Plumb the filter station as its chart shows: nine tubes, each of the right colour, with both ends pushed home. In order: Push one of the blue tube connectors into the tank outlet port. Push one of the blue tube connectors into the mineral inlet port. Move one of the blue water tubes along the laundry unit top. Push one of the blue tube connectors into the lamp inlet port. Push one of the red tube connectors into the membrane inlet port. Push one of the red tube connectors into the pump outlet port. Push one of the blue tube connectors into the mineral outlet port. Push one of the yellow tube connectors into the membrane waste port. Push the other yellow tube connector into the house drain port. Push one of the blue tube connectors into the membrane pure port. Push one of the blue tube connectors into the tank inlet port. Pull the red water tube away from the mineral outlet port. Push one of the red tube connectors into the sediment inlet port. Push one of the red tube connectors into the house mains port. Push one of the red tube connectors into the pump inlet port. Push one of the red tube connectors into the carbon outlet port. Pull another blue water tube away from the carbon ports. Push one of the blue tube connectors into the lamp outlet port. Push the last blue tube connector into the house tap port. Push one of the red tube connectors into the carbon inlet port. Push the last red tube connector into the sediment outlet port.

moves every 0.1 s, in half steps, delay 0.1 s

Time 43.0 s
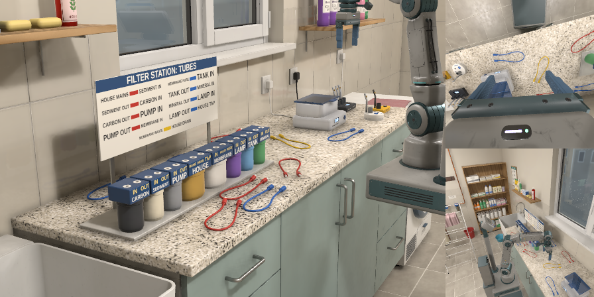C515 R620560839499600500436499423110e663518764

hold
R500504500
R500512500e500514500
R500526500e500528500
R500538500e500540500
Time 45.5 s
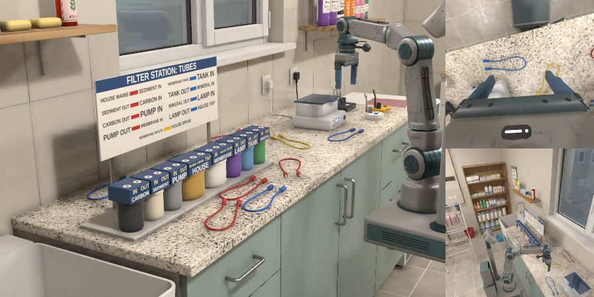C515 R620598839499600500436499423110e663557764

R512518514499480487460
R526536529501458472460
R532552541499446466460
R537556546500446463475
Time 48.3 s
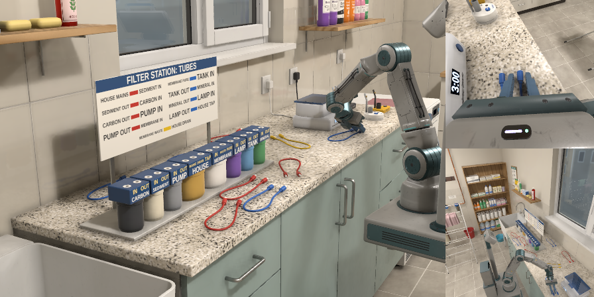C515 R644652874558563552567501426024e650564783

hold
hold
hold
hold
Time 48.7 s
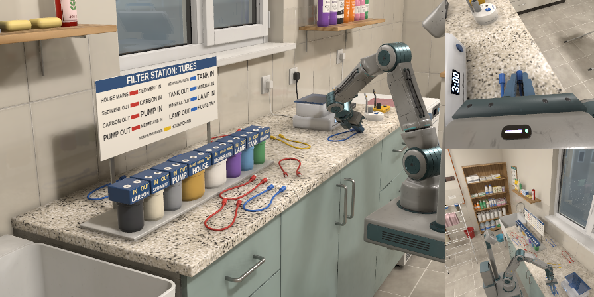C515 R644651874558563552567501426012e650564783

hold
R490466494500504500500
R476430486500508500500
R460402474500510500500
R450396468499512498500
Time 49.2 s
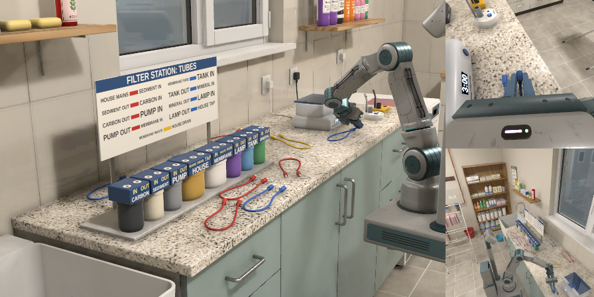C515 R642644872559563551565501424012e651563781

R446392464500512500500
R444392461500512500500
R442394454502514499500
R438400450501514497500
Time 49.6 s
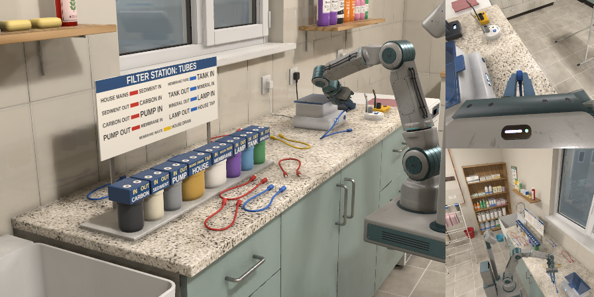C515 R631622865563563546559501419012e651561775

R434412443499516498500
R431426438500518500500
R425456432500518500500e461516513
R422484427500518500500e458518514
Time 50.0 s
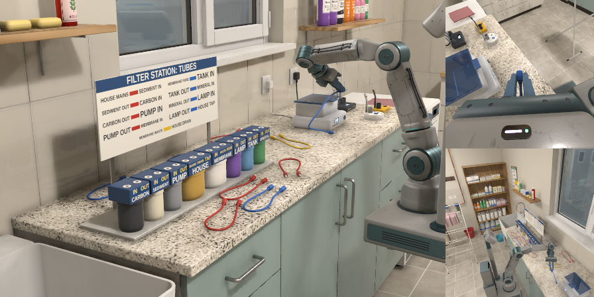C515 R617603853567563538549500413012e645562774

R423498424497518506500
R426498420493520516500e455516493
R426494417486520533500e463508475
R424490414483520551500e482498469
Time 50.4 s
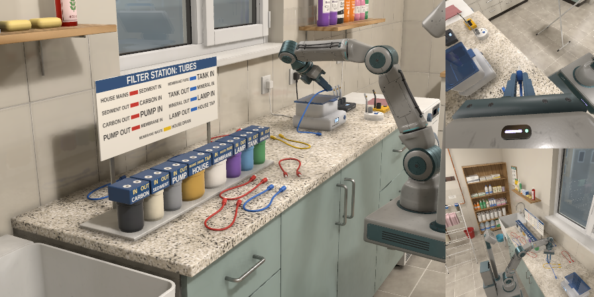C515 R603600839569566530540500408012e636565775

R430488415480518562500
R436486419480518566500
R443486422482516570500
R445488423483516572500
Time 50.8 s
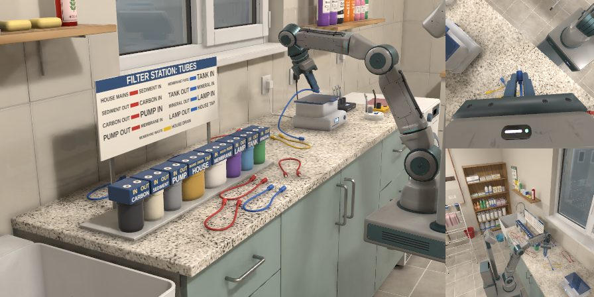C515 R586598819538592510525500403012e637564769

R450488423485516572500
R450490423487516571500
R451490420490516572500
R452492419493516573500
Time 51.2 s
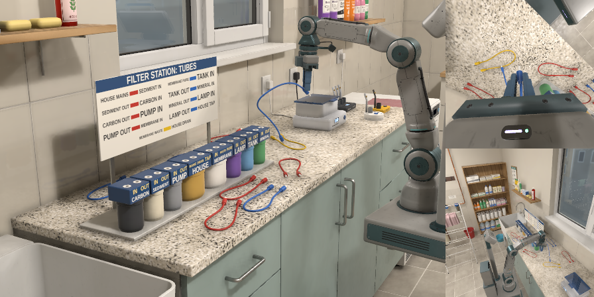C515 R575595802489599498515500401012e655557759

R449494414494518572500
R446498407496518566500
R443504406498518554500
R440510410500518537500
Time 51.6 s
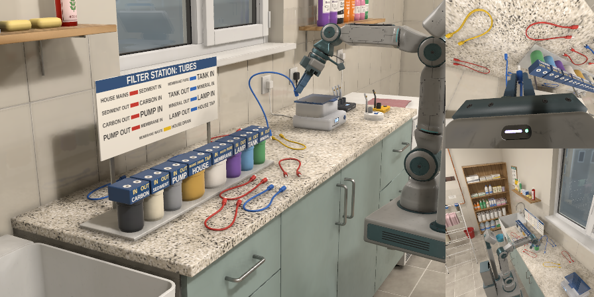C515 R564593784443582498503499400012e675555745

R435518413500516521500
R428526416500514509500
R426530425501514502500
R425530432501514502500
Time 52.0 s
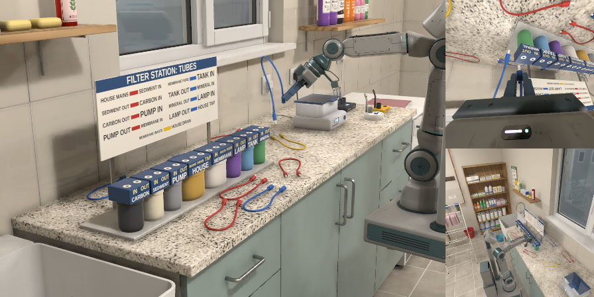C515 R553596767430571504492499400012e677555741

R423532444499512503500
R426530457499510503500
R450520475
R480506488500504500500
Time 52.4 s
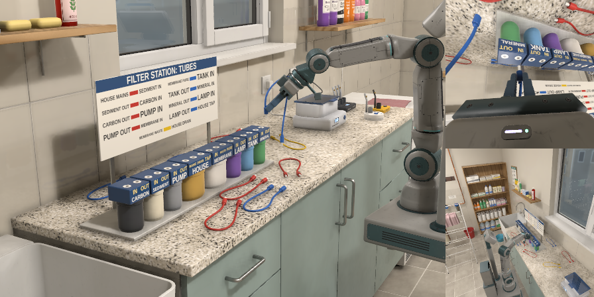C515 R535604753430571512482499402012e663555747

hold
R501500502500500500500
hold
hold
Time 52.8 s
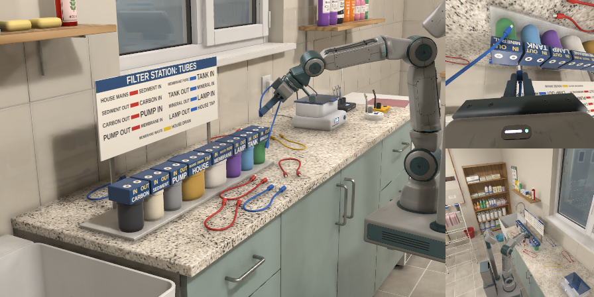C515 R532604752431571513480499402012e660555749

hold
hold
hold
hold
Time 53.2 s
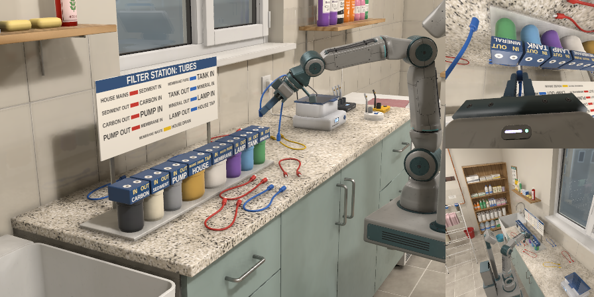C515 R532605752430571513481499402012e660555749

hold
hold
hold
hold
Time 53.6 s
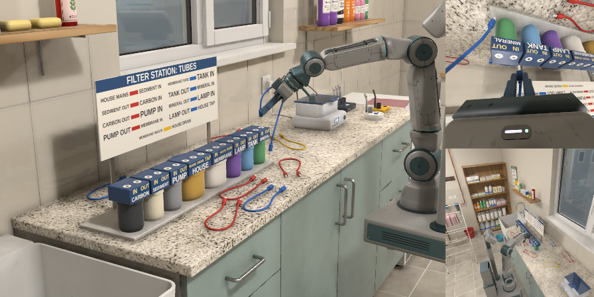C515 R532605752430571513481499402012e660555749

hold
hold
hold
hold
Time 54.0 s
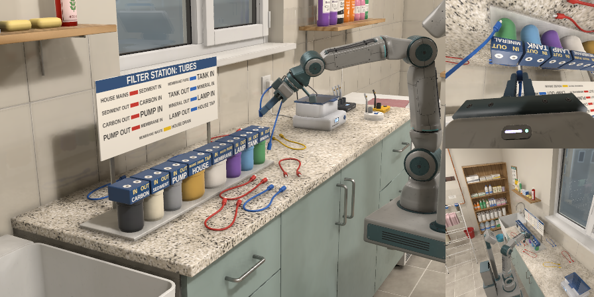C515 R532605752430571513481499402012e660555749

hold
hold
hold
hold
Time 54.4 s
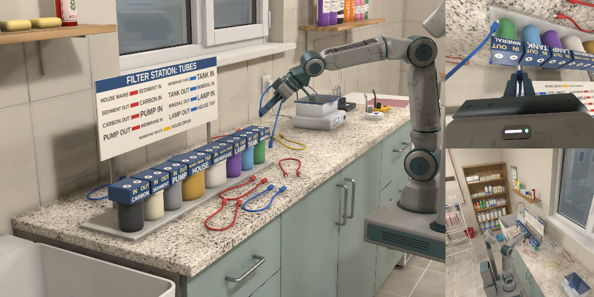C515 R532605752430571513481499402012e660555749

hold
hold
hold
hold
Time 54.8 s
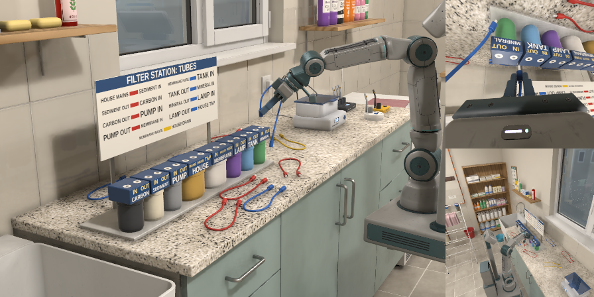C515 R532605752430571513481499402012e660555749

hold
R499500498
R489506484
R474514471
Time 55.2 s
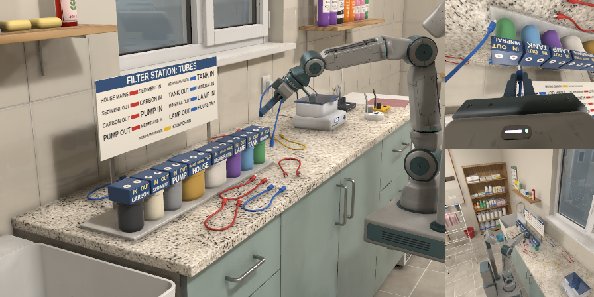C515 R532605752430571513481499402012e660555749

R465518474
R461518487500502500500
R464516497
R470512500
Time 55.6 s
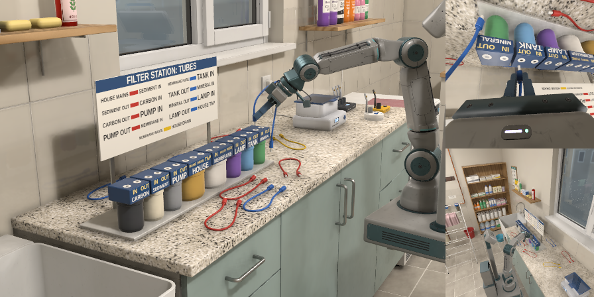C515 R527608747431571513480499402012e653557752

R485506502
hold
R500500500
hold
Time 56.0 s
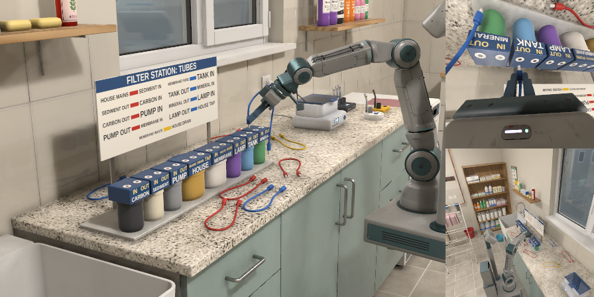C515 R522610747431571514480499402012e648558754

hold
hold
hold
hold
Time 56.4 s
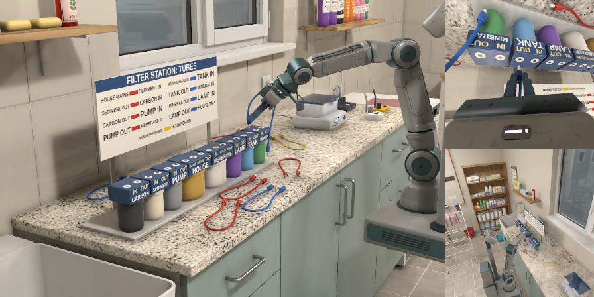C515 R522610747431571514480499402012e648558754

hold
R501508497501500506500
R502516495503498510500
R503518494
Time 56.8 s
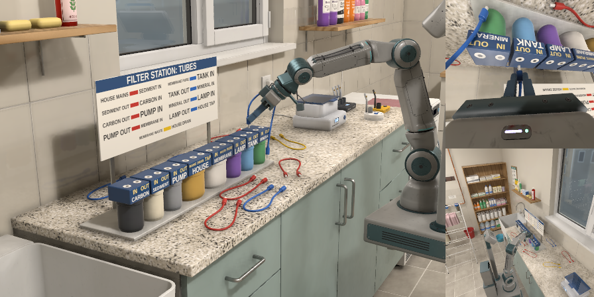C515 R522610747430570514480499402012e649558754

R502514499499500503500
R501516502
R500516500
R500520500
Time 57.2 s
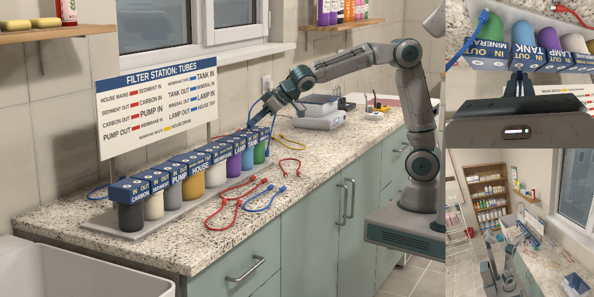C515 R522614747427567514480499402012e650557753

R499526498
R500526500
R500526500
hold
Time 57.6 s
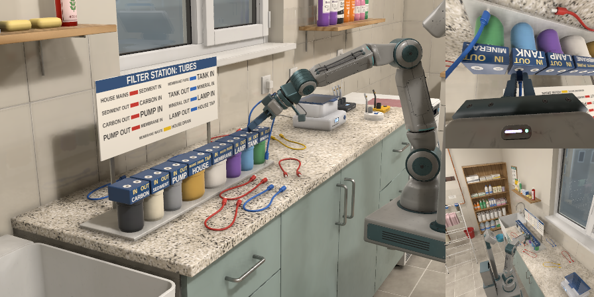C515 R522617747426566514480499402012e649557753

hold
R500506500
R500496500
R500494500
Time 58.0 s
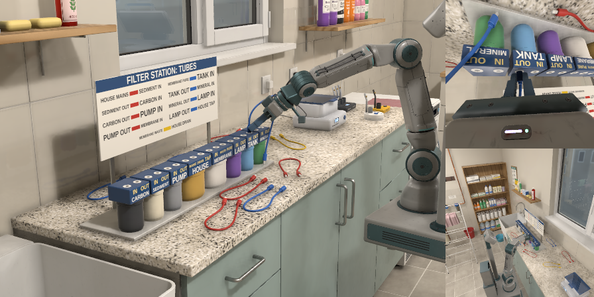C515 R522617747426566514480499402012e649557753

hold
hold
R499494498501500502517
hold
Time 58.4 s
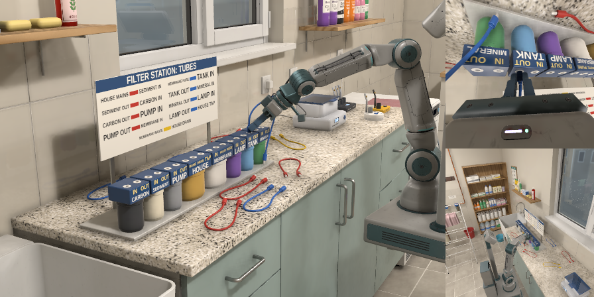C515 R522617747428568514480499402012e649558753

hold
hold
R520500498
R552496491
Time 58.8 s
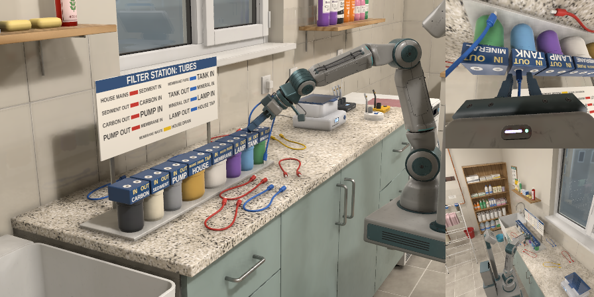C515 R522617746427567514480499402029e649558753

R581494485
R594500480
R592514481499506498540
R589532483500518496540
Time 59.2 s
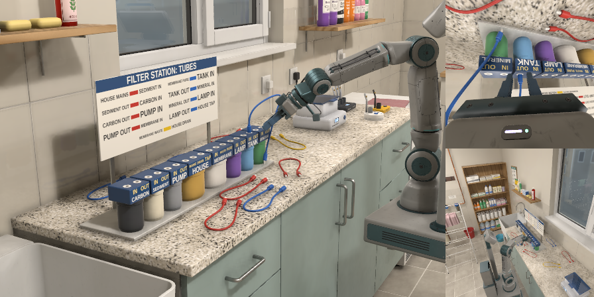C515 R536616743427567514480499402029e663555746

R576548485498530492540
R558558493497540490540
R535556501498540492500
R511546508500530496500
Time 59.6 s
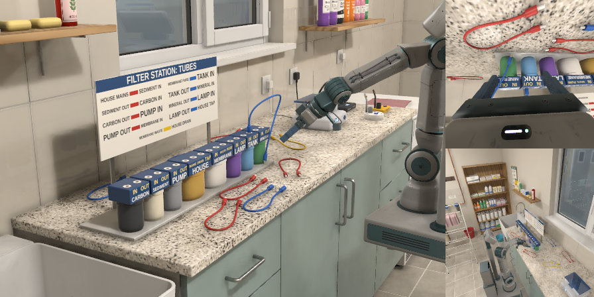C515 R551623741432569524465499406097e673555740

R498530508499518498500
hold
hold
hold
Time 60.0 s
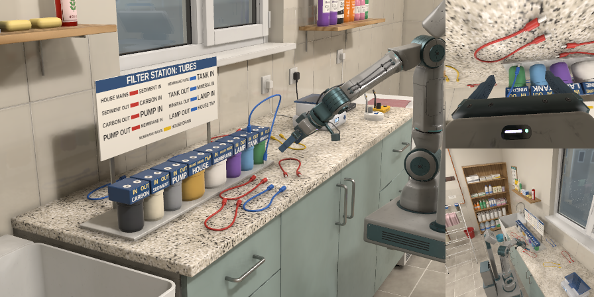C515 R554632742440572536448499415109e666555743

R487526514484498500460
R474552528469498501460
R465562540465498503460
R461554540468498504460
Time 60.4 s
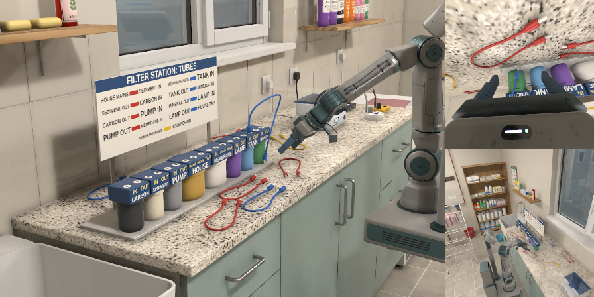C515 R551637745440575528448490415077e664555745

R455538539472498504466
R454524537480498502500
R459512530489498501500e461510545
R465506524
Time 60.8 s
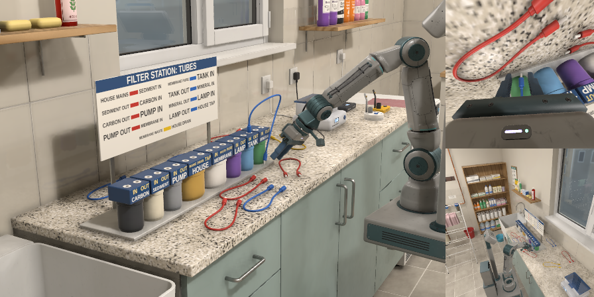C515 R542646753438577512450473418034e654556754

R473502517
R481500511
R490500508
hold
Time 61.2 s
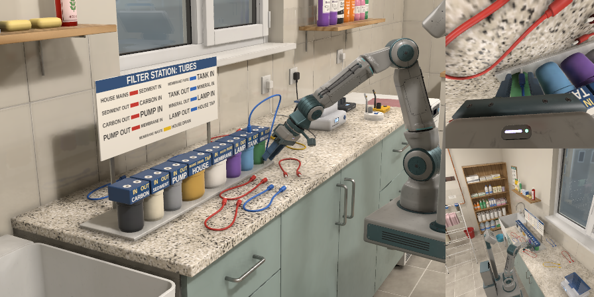C515 R536647756437577510450471418034e649558760

hold
R500500500500500500466
R500500500
hold
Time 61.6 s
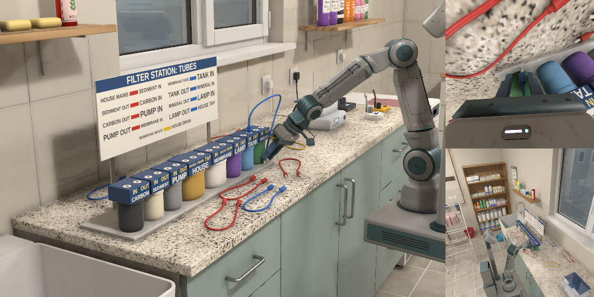C515 R535647757437577511450471418026e648558760

hold
hold
hold
R510476492
R521450484502500499500
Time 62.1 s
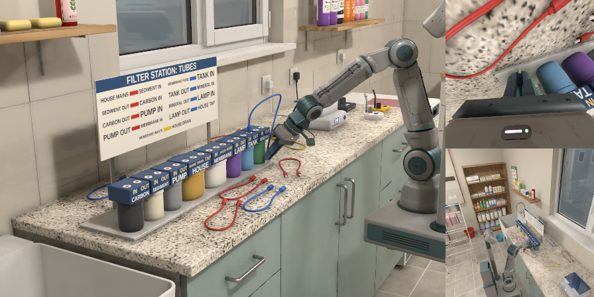C515 R536646757438577510450471418012e648558760

R526424481505502497500
R520412482510500492500
R510404485511500491500
R500402488515500489500
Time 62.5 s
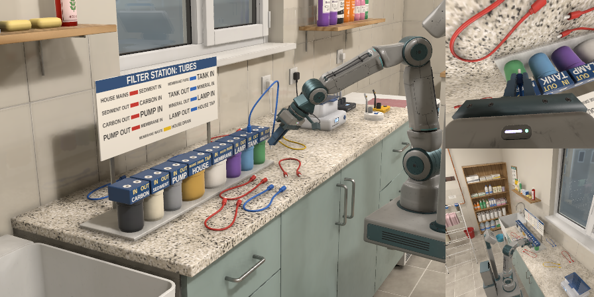C515 R540630753440579514450477417012e658556753

R485404494517500486500
R470414500521500484500
R456450511520500487500
R445488521516500489500
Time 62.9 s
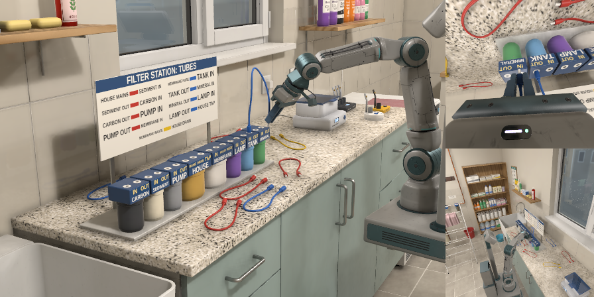C515 R537611752448582524448493415012e655556754

R448510527510500494500
R462512521
R481506511501500502500
hold
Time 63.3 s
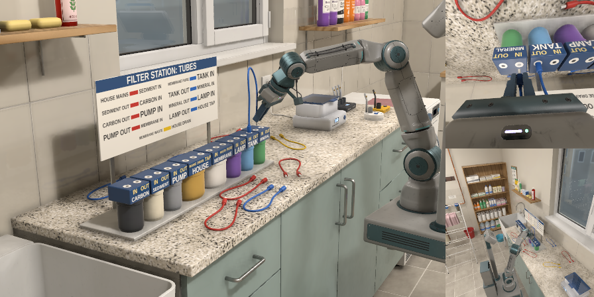C515 R528612756452583529448500414012e641561762

hold
hold
hold
hold
R500506500
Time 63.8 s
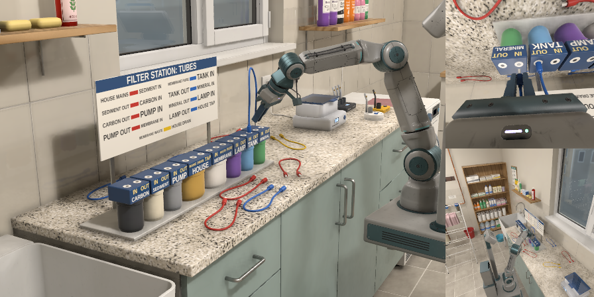C515 R527612756451582529448500414012e640561762

R500514500
R500518500
R503514501
R502514499
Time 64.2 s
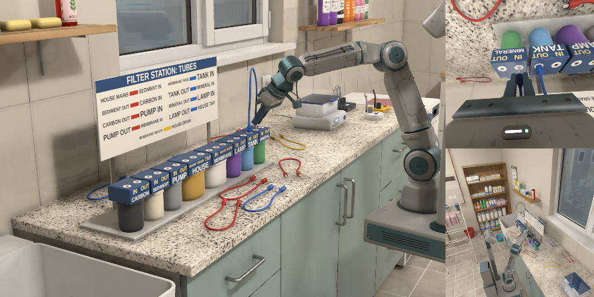C515 R527615756451582529448500415012e640561762

R500514500
R500514500
R500512500
R500510500499502498500
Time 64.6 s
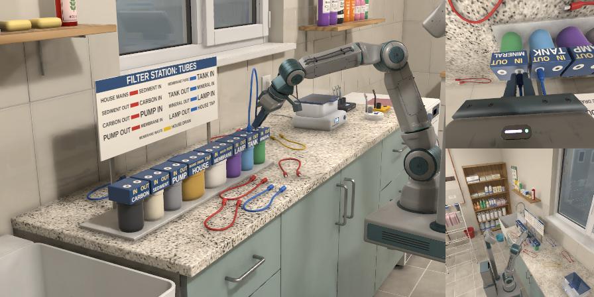C515 R527618757451582530448500414012e640561762

hold
hold
R500504500499500498514
R500504500499500498508
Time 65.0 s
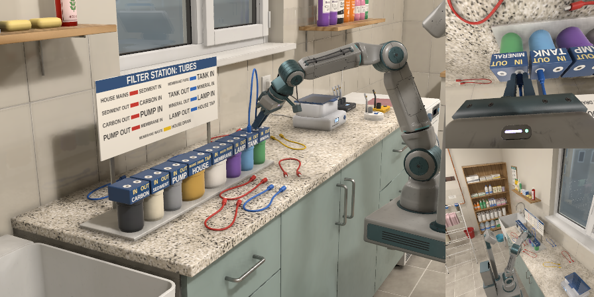C515 R527618757452582530447500415013e640561762

hold
hold
R501498502
R501492502
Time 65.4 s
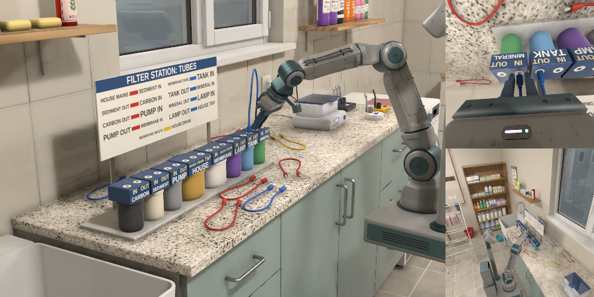C515 R527619756452583530447500415020e640561762

R500486500
R500488500
Re501500506
hold
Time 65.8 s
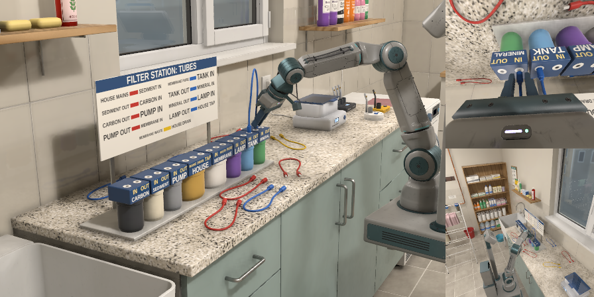C515 R527617756452583530447500415020e640561762

R500500500498500501479
hold
R502500499
hold
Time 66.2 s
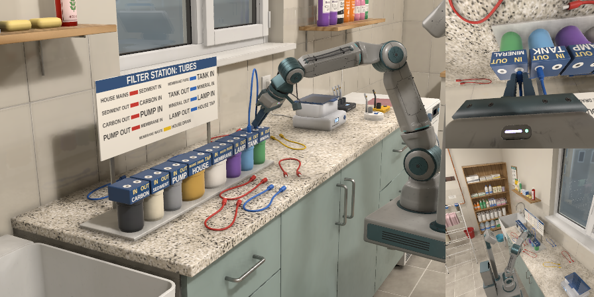C515 R527617757452583529448499415012e640561763

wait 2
R500506500
R500512500
R500518500
R500522500
R500520500
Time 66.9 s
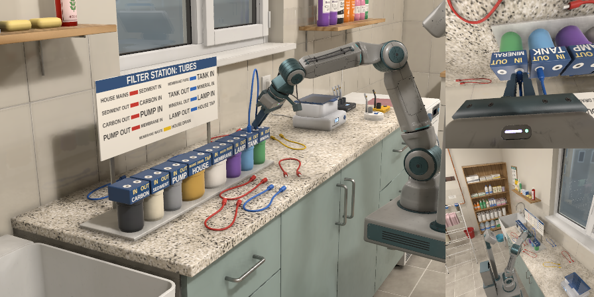C515 R527617757451582529447499415012e640561763

R500512500
R500502500
R500494500
R502492499
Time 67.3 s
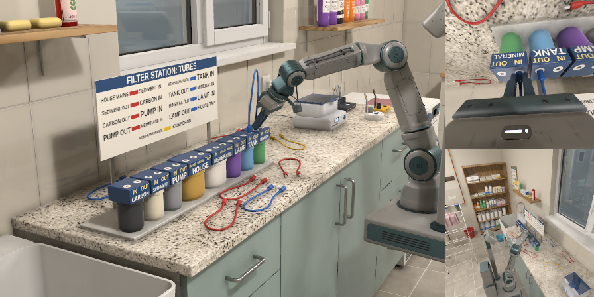C515 R527618757451582529447499415012e640561763

hold
R502492499
hold
hold
R502492499501500502517
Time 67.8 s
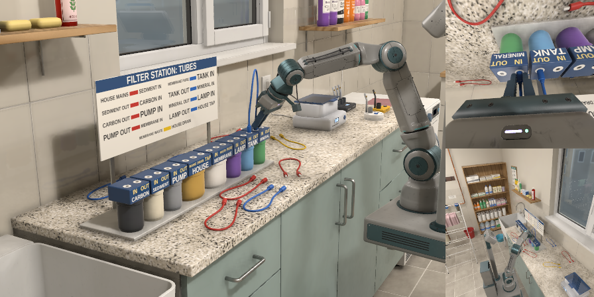C515 R527618757452583529447499415012e640561763

R502494499
hold
hold
hold
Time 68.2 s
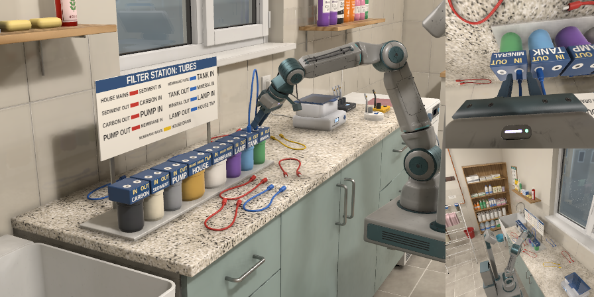C515 R527617756452583529447499415029e640561763

hold
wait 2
R538494479
R579490461498502501510
R607494470488512502500
